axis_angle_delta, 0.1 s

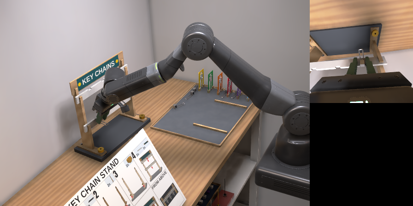R 792 181 145, 45 -3 -89, 8 100 1, 24. Base. Camera -242 1352 1107, 47 -72 -51, -86 -51 -8

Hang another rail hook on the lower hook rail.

position: -1.0 -1.2 1.1; rotation: 0.36 0.03 -0.93 7.0; gripper: 2.7
